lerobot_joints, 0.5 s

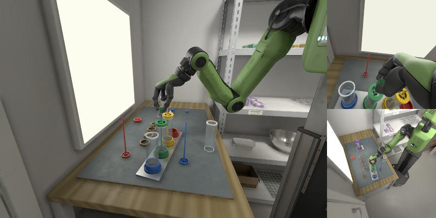R joints 11 19 126 -102 57, 497 -266 230, 22 20 -96, 65 -76 -1, 12, tips 15 33 124, 24 59 125, 5 62 125, -10 43 55. Torso joints 819. Base. Camera 632 269 412, -25 -92 -32, -97 26 0
{"j1.pos": 11.1, "j2.pos": 19.2, "j3.pos": 126.3, "j4.pos": -102.4, "j5.pos": 57.4, "grip.pos": 12, "thumb_x.pos": 15.5, "thumb_y.pos": 33.2, "thumb_z.pos": 124.0, "index_x.pos": 23.6, "index_y.pos": 58.5, "index_z.pos": 125.1, "middle_x.pos": 5.5, "middle_y.pos": 61.8, "middle_z.pos": 124.9, "ring_x.pos": -10.0, "ring_y.pos": 42.8, "ring_z.pos": 55.4, "t1.pos": 818.6, "forward.pos": 0.0, "left.pos": 0.0, "turn_left.pos": 0.0}

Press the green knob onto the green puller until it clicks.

{"j1.pos": 10.3, "j2.pos": 19.1, "j3.pos": 125.8, "j4.pos": -100.0, "j5.pos": 52.0, "grip.pos": 0, "thumb_x.pos": 15.5, "thumb_y.pos": 47.2, "thumb_z.pos": 120.0, "index_x.pos": 22.8, "index_y.pos": 51.8, "index_z.pos": 123.4, "middle_x.pos": 5.4, "middle_y.pos": 54.1, "middle_z.pos": 122.0, "ring_x.pos": -9.9, "ring_y.pos": 42.8, "ring_z.pos": 55.3, "t1.pos": 818.6, "forward.pos": 0.0, "left.pos": 0.0, "turn_left.pos": 0.0}
